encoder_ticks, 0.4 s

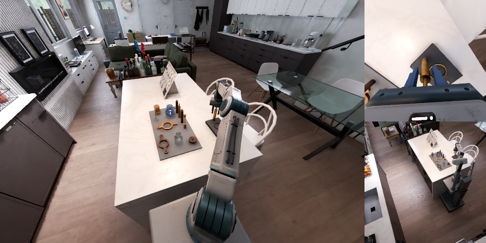R joints 42 61 24 48 -22 74 -166, 641 -376 113, -1 -1 -100, -61 -79 1, 36. Torso joints 606. Base. Head -19 42. Camera 2 123 713, 70 -24 -67, -32 -95 0
2525,2745,2322,2593,1794,2894,160,36,606,0,0,2048,1833,2530

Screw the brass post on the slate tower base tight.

2525,2746,2322,2591,1794,2895,158,4,606,0,0,2048,1833,2530
